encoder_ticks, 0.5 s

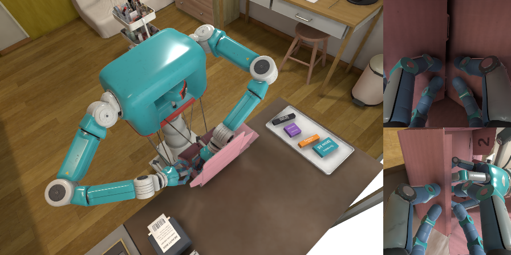R joints 31 71 -45 126 107 -40 -5, 349 -158 837, 5 83 -56, 74 35 58, 28, tips 0 -21 123, 20 0 123, 0 21 123, -20 0 123. L joints 92 24 -103 97 99 -19 35, 365 -109 783, -10 -66 -74, -70 58 -42, 24, tips 0 21 123, 18 0 121, 0 -17 121, -19 0 122. Torso joints 362. Base. Camera 741 -309 1739, -49 28 -82, 66 74 -14
2405,2859,1534,3481,3270,1590,1997,28,0,-21,123,20,0,123,0,21,123,-20,0,123,3098,2319,878,3156,3175,1835,2442,24,0,21,123,18,0,121,0,-17,121,-19,0,122,362,0,0,2048

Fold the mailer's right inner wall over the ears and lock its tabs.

2405,2850,1534,3475,3276,1587,1985,28,0,-21,123,21,0,124,0,20,123,-21,0,124,3100,2282,887,3124,3174,1831,2454,34,0,21,123,26,0,125,0,-27,124,-23,0,123,362,0,0,2048
